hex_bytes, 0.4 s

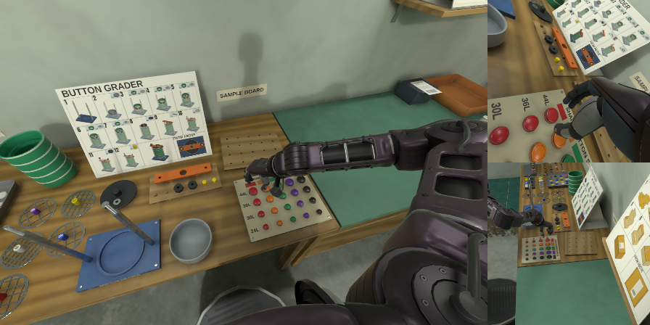R 40 520 334, 0 100 1, -80 -1 60, 35, tips 13 16 105, 20 63 105, 6 63 106, -8 33 55, -18 33 50. Base. Head -20 51. Camera 582, 0 78 63, 100 0 0

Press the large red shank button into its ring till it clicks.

7E04C061580080080090E800800800800800800800800800800800800800800800800800800800800
